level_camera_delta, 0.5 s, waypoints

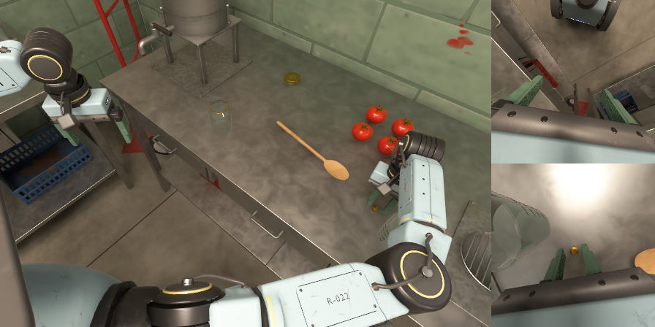R 349 671 343, -10 98 -15, -80 1 61, 32. L -332 477 419, 0 100 0, -100 0 -7, 110. Camera 688, -1 81 59, 100 1 0

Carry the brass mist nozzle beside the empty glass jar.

R500504499500500500468 L500500500
